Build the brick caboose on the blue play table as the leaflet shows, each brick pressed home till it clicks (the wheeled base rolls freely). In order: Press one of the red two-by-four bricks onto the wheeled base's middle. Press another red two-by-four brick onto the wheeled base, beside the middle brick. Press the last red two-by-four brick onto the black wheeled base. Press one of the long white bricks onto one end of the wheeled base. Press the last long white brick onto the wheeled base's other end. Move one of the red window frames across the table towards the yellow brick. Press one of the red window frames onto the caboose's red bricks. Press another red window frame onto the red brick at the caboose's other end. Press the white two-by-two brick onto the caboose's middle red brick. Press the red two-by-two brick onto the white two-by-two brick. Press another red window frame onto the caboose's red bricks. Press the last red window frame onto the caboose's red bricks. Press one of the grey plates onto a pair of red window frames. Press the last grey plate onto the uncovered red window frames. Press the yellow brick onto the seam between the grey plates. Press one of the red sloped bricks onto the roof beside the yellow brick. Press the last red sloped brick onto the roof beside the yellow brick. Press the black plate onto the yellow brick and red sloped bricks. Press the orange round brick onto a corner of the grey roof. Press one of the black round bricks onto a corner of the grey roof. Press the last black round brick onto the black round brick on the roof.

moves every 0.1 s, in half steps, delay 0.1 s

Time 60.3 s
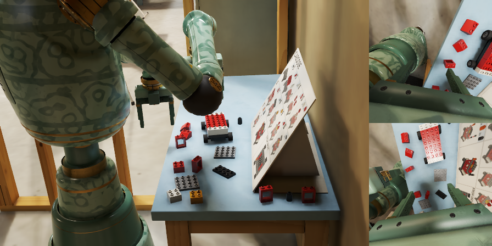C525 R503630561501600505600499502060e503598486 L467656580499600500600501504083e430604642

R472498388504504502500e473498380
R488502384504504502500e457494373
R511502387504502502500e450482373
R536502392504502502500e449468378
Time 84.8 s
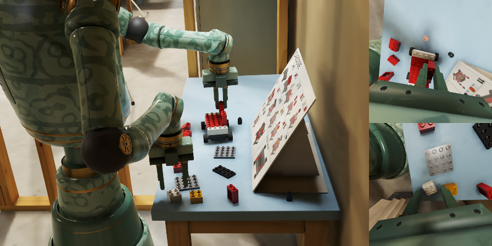C525 R480668508500600500599500510050e455601442 L519657607500600500600500504015e453593635

L499504498
L500502500
L503502501
L503504501
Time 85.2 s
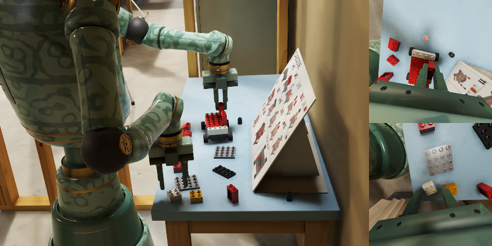C525 R480668508500600500599500510050e455601442 L519658607500600500600500503015e453593634

L501510502
L498514501
L498514501
hold
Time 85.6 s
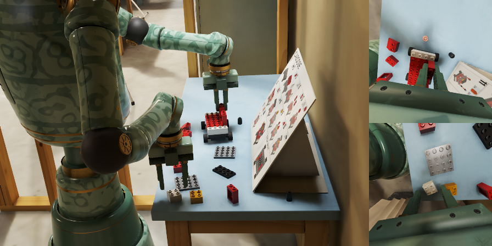C525 R480668508500600500599500510050e455601442 L519659607500600500600500503015e453593634

L498508501
L499504498
hold
hold
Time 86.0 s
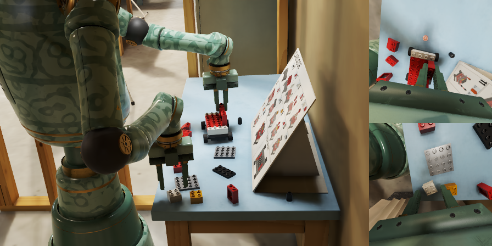C525 R480668508500600500599500510050e455601442 L519659607500600500600500503015e453593634

hold
hold
hold
R498504497499480498500
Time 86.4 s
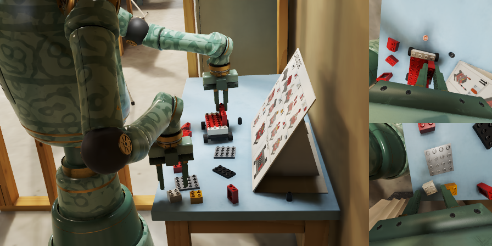C525 R480668508500600500599500510050e455601442 L519659607500600500600500503015e453593634

R498508494499460498500
R498512494500466500500
R501516497500482500500
R499520498
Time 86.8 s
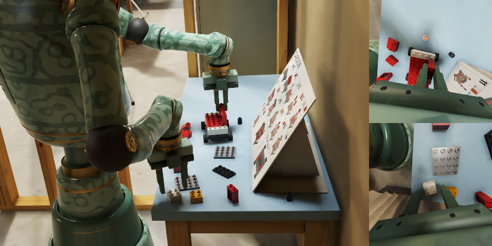C525 R480671507500600500595500532050e458600440 L519659607500600500600500503015e453593634

R500520500
R500516500
R500510500
R498506501
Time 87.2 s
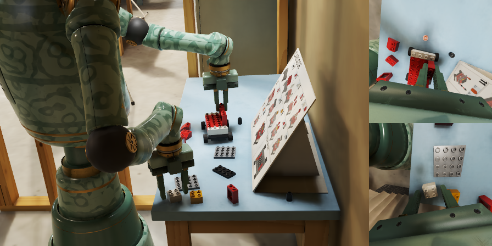C525 R480674507500600500595500532050e458601441 L519659607500600500600500503015e453593634

R500504500500500500460 L498502501500500500520
R500500500500500500460
R500498500500500500467
hold
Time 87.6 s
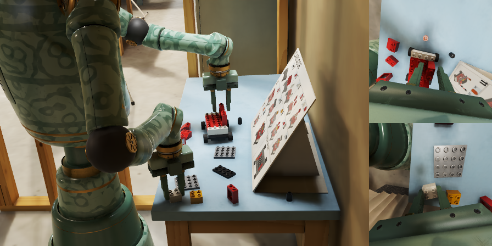C525 R479674507500600500595500532031e458601441 L519659607500600500600500503035e453594634

R500500500
hold
L500500500
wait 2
L500480500
R500498500 L499458498
R500486500 L495446496
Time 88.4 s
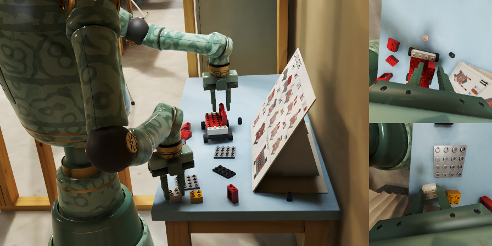C525 R480674507500600500595500532031e458601441 L519656607500600500600500503035e453593635

R500470500 L487446491
R500450507 L464464473
R505434518500502500500e505506508 L437486452500498500515
R514426541498504501500e510526534 L415498438
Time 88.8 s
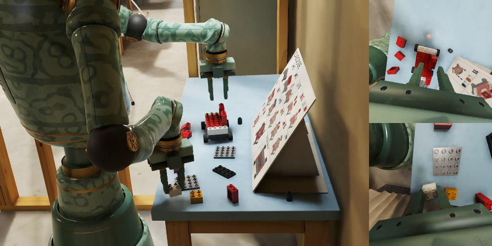C525 R480666508500600500595500532031e459600441 L514647603501600500600499504035e450593639

R522424564498506501500 L404502431499498503500
R529428583498508501500 L402506427
R533438593500508500500 L401514426499498503500
R535456596500508500500e568534604 L398534425
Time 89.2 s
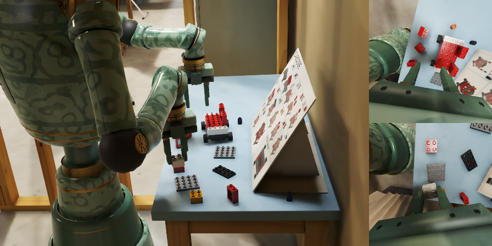C525 R485651523500600499596500527031e466610458 L494648588501600500600499505050e443598640

R535476596500508500500e592508589 L398556425
R534490595500508500500e600488579 L401572426498498501500
R533496593503510501500e581484579 L408574430
R531498594503510501500e547494586 L426558447
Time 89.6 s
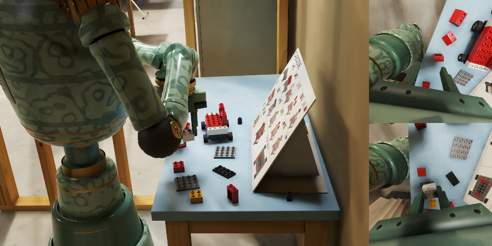C525 R493647543501600498598500521031e485610477 L473660573500600500600500506050e432608633

R531498594503508501500e524500591 L450536466500500500500
R532498596503508501500e514498593 L475516483
R534498595502508499500e508492592
R534498595502510499500e507486593
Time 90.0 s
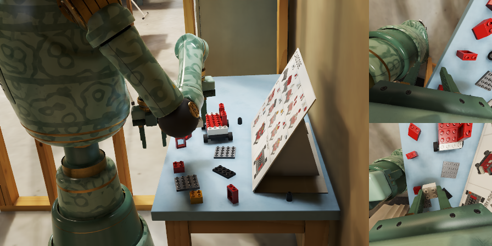C525 R500646563500600499599501515031e489609498 L464667566500600500600500507050e429611629

R531500594502510499500e506482591 L500500500
R531500594502508499500e505474589
R533500593503508498500
R530500585503508498500
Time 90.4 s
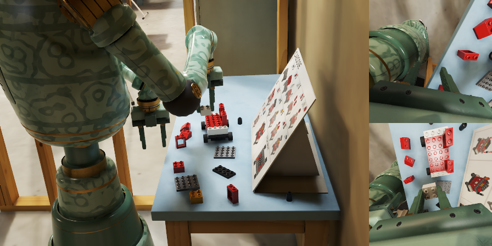C525 R507646583500600498600501509031e491603518 L464667566500600500600500507050e429610629

R524502572503508501500
R517514549
R509528525503502498500
R504542510
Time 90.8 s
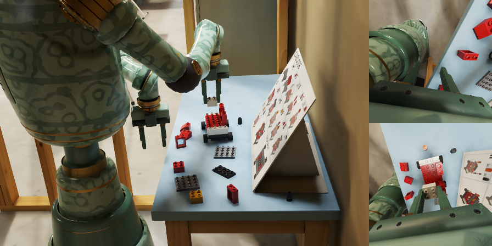C525 R512648596499600498600501504031e491597528 L464667566500600500600500507050e429610629

R501550502
R500542500
R500530500
R503520498
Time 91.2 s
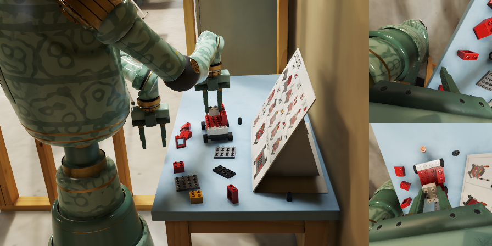C525 R512657597500600499600500504031e490597529 L464667566500600500600500507050e429610629

R507512496
R505506497
hold
hold
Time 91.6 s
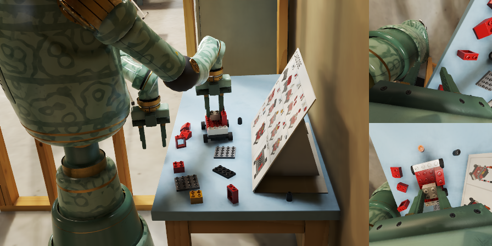C525 R513660597500600500600500504031e490597529 L464667566500600500600500507050e429610629

hold
R501502502
R503504501
R501504502
R501504502
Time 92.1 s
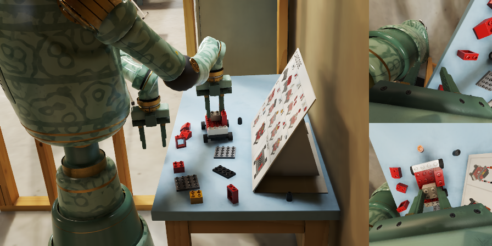C525 R513660597500600500600500504031e490597529 L464667566500600500600500507050e429610630

R501504502
R500504500
R502504499
R502504499
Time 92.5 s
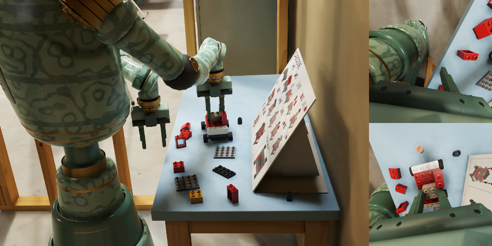C525 R513661597500600500600500504031e490596530 L464667566500600500600500507050e429610629

R502512496
R502518496
R500520496
hold
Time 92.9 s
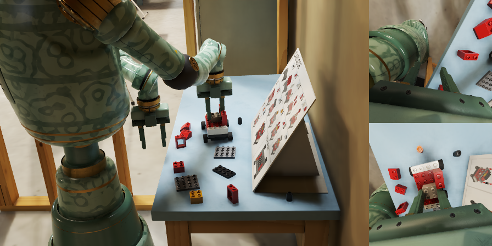C525 R513662598500600500600500504031e490596530 L464667566500600500600500507050e429610629

R500510496
R500506496
R501504497
hold
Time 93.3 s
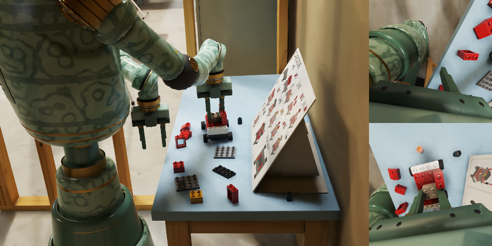C525 R513662597500600500600500504031e490596530 L464667566500600500600500507050e429610629

hold
R500500500500500500500
hold
hold
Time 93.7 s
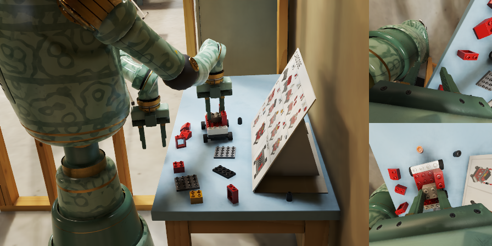C525 R513662598500600500600500504031e490596530 L464667566500600500600500507050e429610629

hold
R500500500500500500520 L500500500
hold
hold
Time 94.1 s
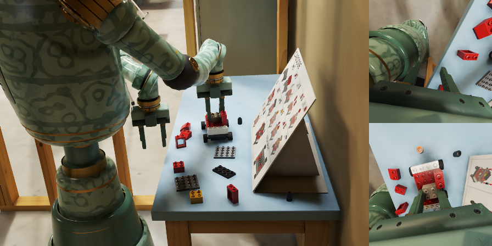C525 R514662598500600500600500504051e490596530 L464667566500600500600500507050e429610630

hold
R499492498
R499478498498500501500 L501496497
R501462497 L504494495
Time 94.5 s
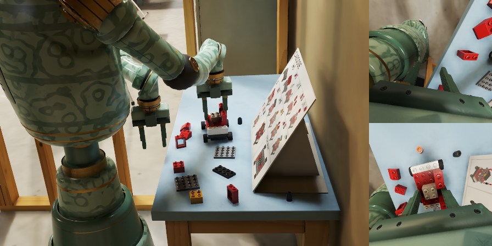C525 R513660597500600500600500504051e490596530 L464667566500600500600500507050e429610629

R499440498 L506490491
R498434489500498500500 L508490490
R499452472500494500500 L512490485
R502476447500490500500 L514494481
